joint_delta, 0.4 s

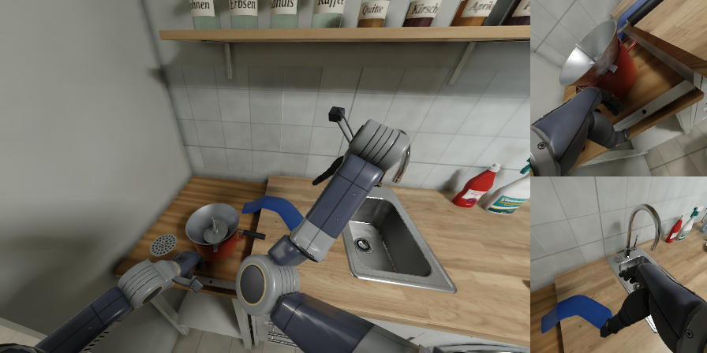R joints -46 75 45 104 -60 -98 28, 547 -162 1205, 39 39 -84, 60 -80 -9, 96, tips 15 -12 123, 21 106 124, 4 106 125, -13 107 122, -28 104 102. L joints 96 54 -115 122 28 -59 33, 391 252 891, 0 0 -100, -99 10 0, 35, tips 15 -22 124, 24 -72 125, 6 -72 125, -10 -40 66, -22 -39 60. Torso joints 631. Base. Camera 120 6 1508, 81 4 -59, 5 -100 0

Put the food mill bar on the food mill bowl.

L501500458472465542523499t500500500i500501500m500500500r500501499l500500500 B500500500
